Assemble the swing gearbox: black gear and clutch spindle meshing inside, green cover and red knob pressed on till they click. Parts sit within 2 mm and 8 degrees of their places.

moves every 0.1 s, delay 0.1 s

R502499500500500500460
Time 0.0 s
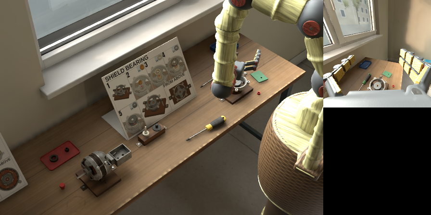C545 R585790625538507592592502461132e567680557

R501499499500500501460
R498500499500500503460
R494500497499500507500
R490502495498500510460
R486503492498501514460
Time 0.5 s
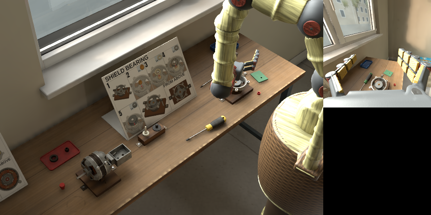C545 R584790624538509592592507461121e567680556

R482505491498501517460
R480505490497502519460
R480506490497502520460
R480505490497503520460
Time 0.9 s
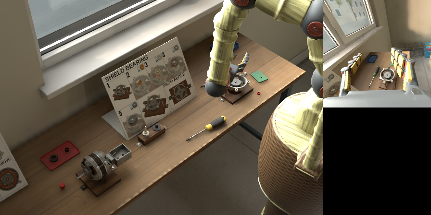C545 R577793620536520591588526459084e568675550

R480506490496503520460
R480506490496503520461
R481506490496504519500
R480506490496505519500
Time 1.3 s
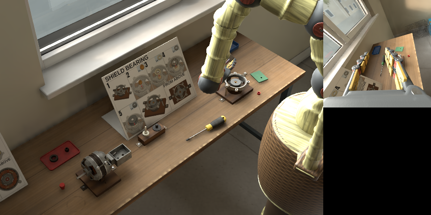C545 R567796616532534588575548454048e570671545

R480506491495505519500
R480507490495505519500
R481506490495506518500
R481507490495506518500
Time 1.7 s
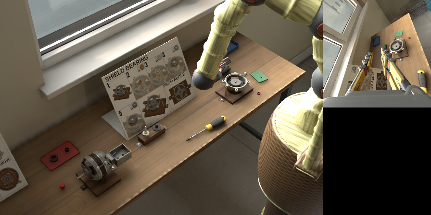C545 R558799612528547584556563446027e572667542

R480507490495507518500
R481507490494507518500
R481507490493508517500
R481507490493509517500
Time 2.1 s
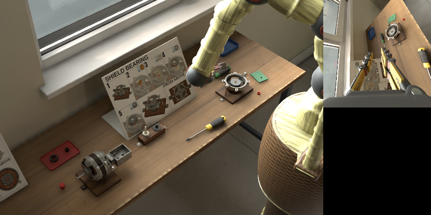C545 R550803607522559578532571437027e573665540

R480508490492509516500
R480508490492510516500
R480508490492510515500
R481508489491511514500
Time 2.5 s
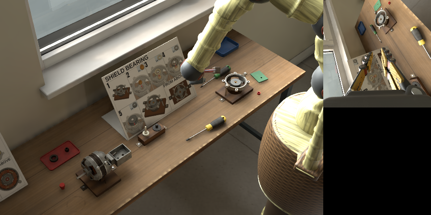C545 R541807603517571568507568427027e574664540

R481509489491512514500
R481509490491512513500
R480510490490512512500
R480510490490513512500
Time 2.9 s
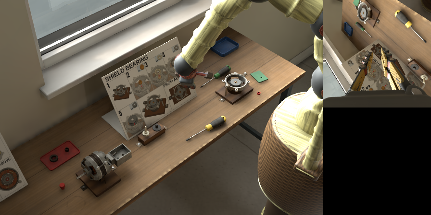C545 R532811598513581557481558421027e573664541

R480510489490514511500
R481511489489514510500
R480511489489514510500
R480512489490514509500
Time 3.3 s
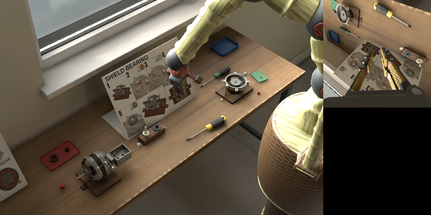C545 R523816594510590542457542420027e570665544

R480513489490515508500
R480514489489515507500
R480515489489515507500
R481517489489515507500
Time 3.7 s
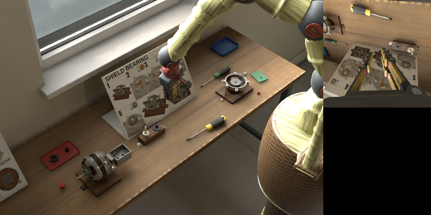C545 R514822589507596527436525427027e565669547

R481518489489516506500
R481521489489516505500
R480525490489515505500
R485528491491513505500
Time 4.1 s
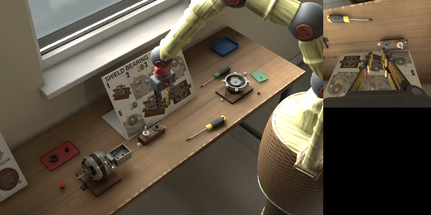C545 R505830585504599511420510441027e560676552

R489528493493510504500
R495522495496506502500
R499514498498503502500
R501506499
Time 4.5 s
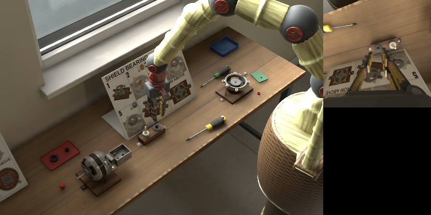C545 R499842582501600501411501454027e554686556

R502501500
hold
hold
hold
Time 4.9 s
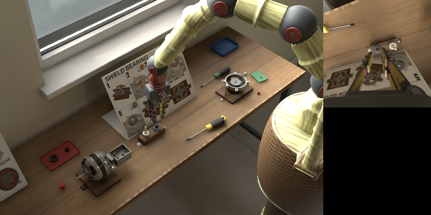C545 R499844581500600500411500454027e554687556

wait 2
R503497500
hold
R502497500
hold
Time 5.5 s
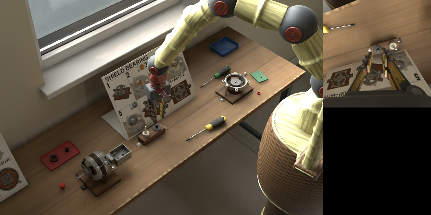C545 R499844581500600500411500454027e554687556

hold
R499513501
R498527502
R500529501
R500518501500500500500
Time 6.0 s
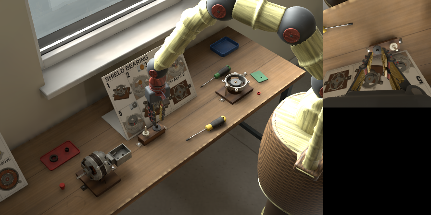C545 R499849582500600500411500454027e552692557

R502509500
R503505500
R502501500
hold
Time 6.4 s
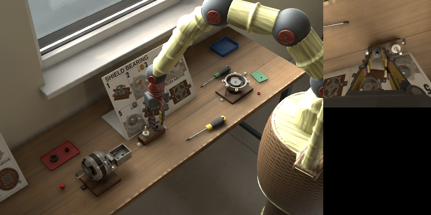C545 R498856582500600500411500454027e550697558

hold
R501499500500500500473
hold
hold
hold
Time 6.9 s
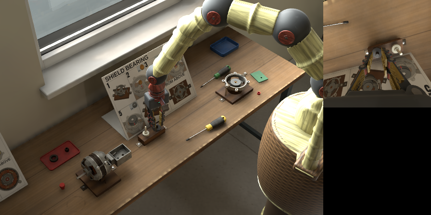C545 R498856582500600500411500454027e550697558

hold
hold
hold
hold
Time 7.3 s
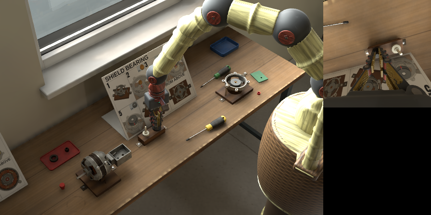C545 R498856582500600500411500454010e550697558

hold
hold
hold
hold
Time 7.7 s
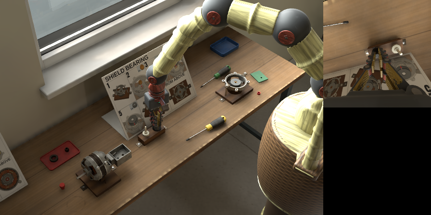C545 R498856582500600500411500454009e550697558

R502491500
R502484500
R501480500
R501480500
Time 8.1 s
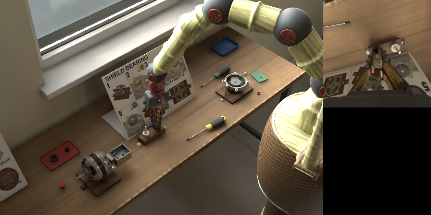C545 R498852582500600500411500454009e551695558

R501478499
R499474498
R496466493
R491459486
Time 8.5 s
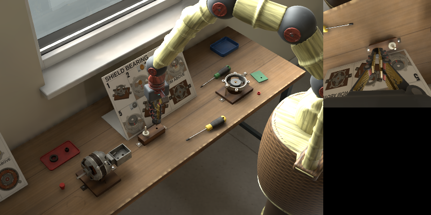C545 R498843581500600500411500454009e553688556

R484457478
R480462471
R476470466
R472477463
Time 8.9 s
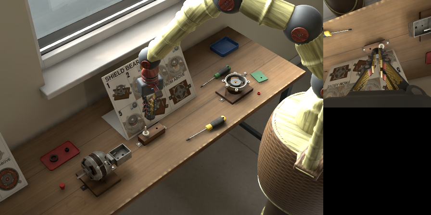C545 R491827571500600501411500454009e556678548

R470484461
R470489460
R470494459
R471501459
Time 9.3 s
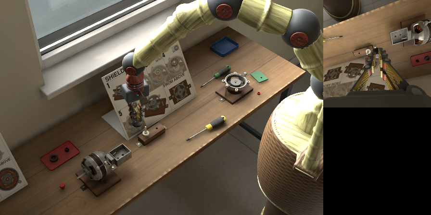C545 R477822555501600501411501454009e552678539

R473509462
R476514467
R484518477
R491520488
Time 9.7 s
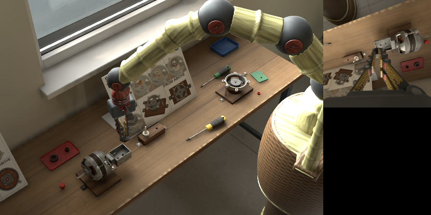C545 R466827540501600501411501454009e545685530

R498520496
R501517499
R502513500
R501508500
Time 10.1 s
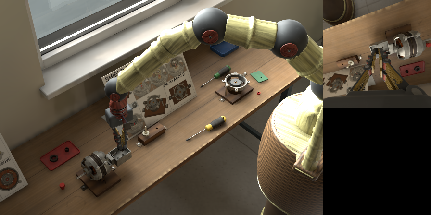C545 R464835538501600500411501454009e541692529

hold
R502500500
hold
hold
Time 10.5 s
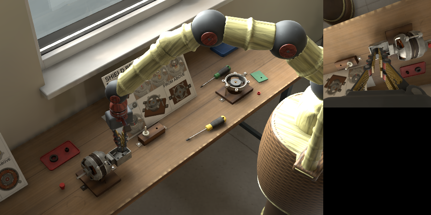C545 R464837538500600500411500454009e540694529

hold
hold
R501500500
R501503500
R502504500
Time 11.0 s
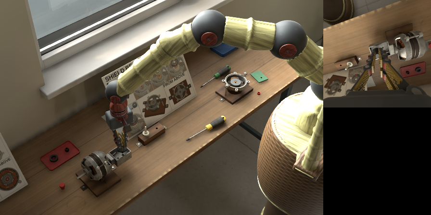C545 R464838538500600500411500454009e540694529

R502504501
R502504501
R502504500
R502504500
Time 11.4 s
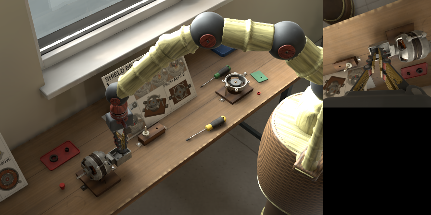C545 R464840538500600500411500454009e540696529

R502504500
R502504500
R501504500
R501504500
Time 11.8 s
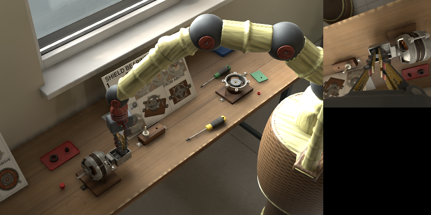C545 R465843538500600500411501454009e539698529

R501504500
R502503500
R502503500
R502504500
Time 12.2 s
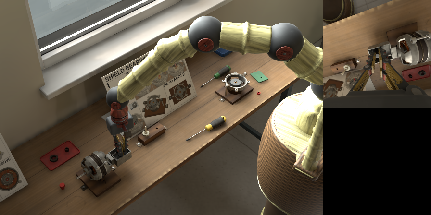C545 R465845538500600500411500454009e538699529

R501503500
hold
hold
R502498500500500501510
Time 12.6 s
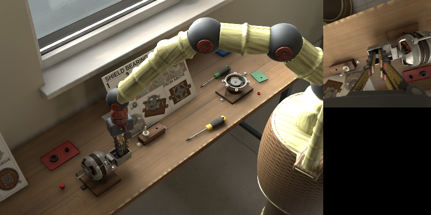C545 R464847538500600500411500454009e538701529

R502498500500500500506
hold
hold
hold
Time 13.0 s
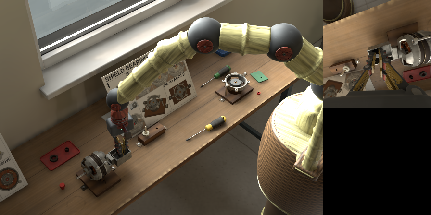C545 R465847538501600500411501454009e538701529

hold
hold
R502492501
R502483501500500500509
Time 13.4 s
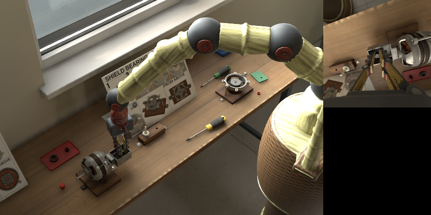C545 R464847538501600500411501454015e538701529

R503477503500499501500
R505477506500496502500
R509481511501491503500
R512484517501487504500
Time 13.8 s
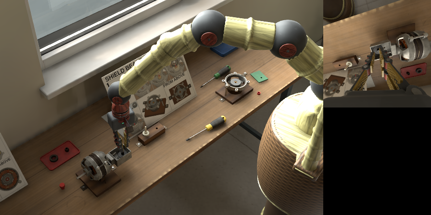C545 R466839539498600500413499451015e540694529

R515488521502485504500
R516490523502483504500
R517492524503482505500
R517494524503483505500
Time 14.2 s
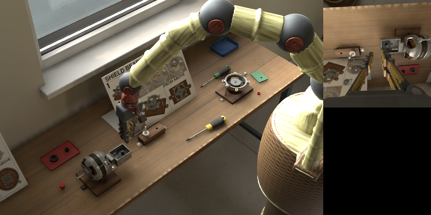C545 R471834548492600502427495432024e546687534

R517496523504483505500
R516497523504483505500
R516499524504483505500
R516500524505483504500
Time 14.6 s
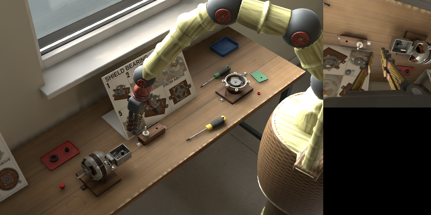C545 R477834558483599503446494416024e551682539

R516501524505483504500
R516503522505483504500
R514505520505486504500
R512506516504489503500
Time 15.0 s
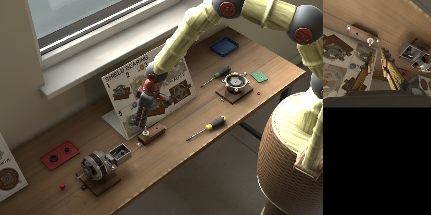C545 R483835568476597505468497405024e556680544

R508506511503492502500
R505506506502495502500
R503504502
R503501501
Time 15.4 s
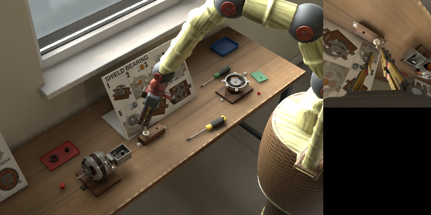C545 R486839572473596506478500402024e558682548

hold
hold
R501500500
R501508500
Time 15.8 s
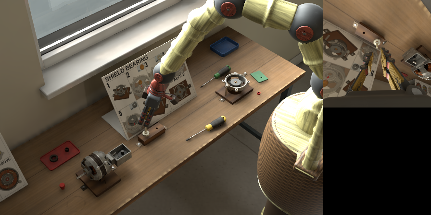C545 R486839572472596506478500402024e558682548

R501517500
R501521500
R501520500
R502514500
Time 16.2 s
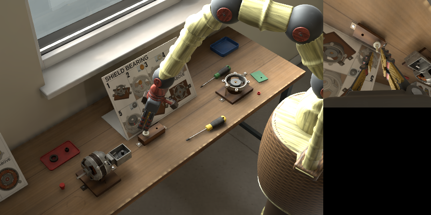C545 R486846572473596506478500402024e555688549

R502507500
hold
hold
R502498500
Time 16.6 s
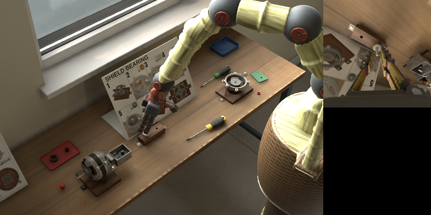C545 R486850572473596506478500402024e554691549

R502499500500500500476
hold
hold
hold
hold
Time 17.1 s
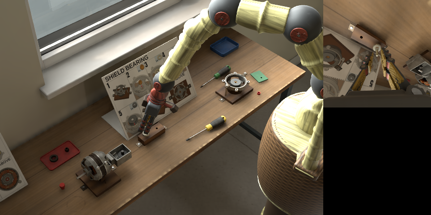C545 R486850572473596506478500402022e554691549

hold
hold
hold
hold
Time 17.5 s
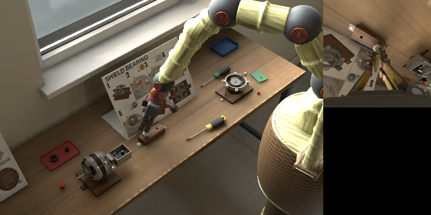C545 R486850572473596506478500402006e554691549

hold
hold
hold
R501493500
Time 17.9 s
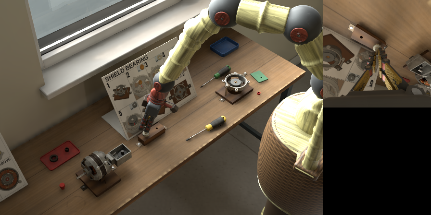C545 R486850572473596506478500402005e554691549

R501489500
R501487500
R502487500
R502483499
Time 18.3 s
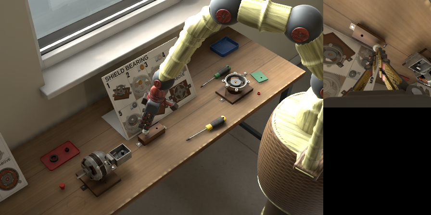C545 R486846572473596506478500402005e555689549

R500477498
R496469491
R490465484
R484465475
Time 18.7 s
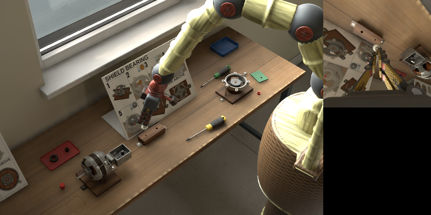C545 R484836569472596506478500402005e557682547

R480471469
R476477465
R474482462
R474488461
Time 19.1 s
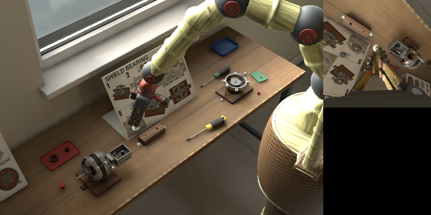C545 R475826556473596507478500402005e557675538

R475493461
R475498462
R478502465
R484508474
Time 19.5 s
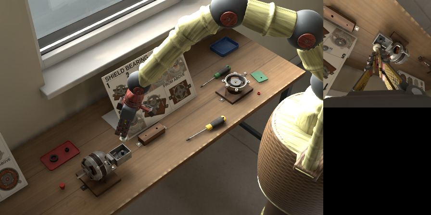C545 R464824540473596507478501402005e553677528

R489511483
R496515492
R500516497
R502513500
